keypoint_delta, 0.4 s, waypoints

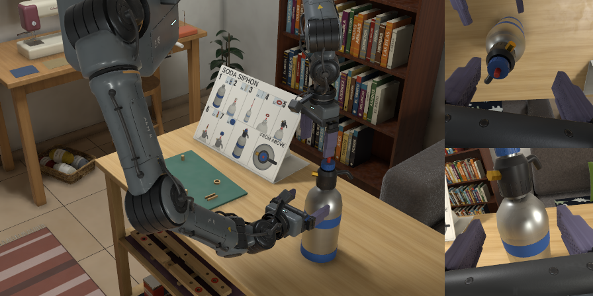R 220 854 1170, 67 7 74, 74 0 -67, 94. L 243 720 1248, 0 100 0, -43 0 90, 94. Base. Camera 1847, 0 51 86, 100 0 0

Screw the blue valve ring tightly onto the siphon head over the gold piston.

R480500478499498500499498501 L479494513500500500500501500
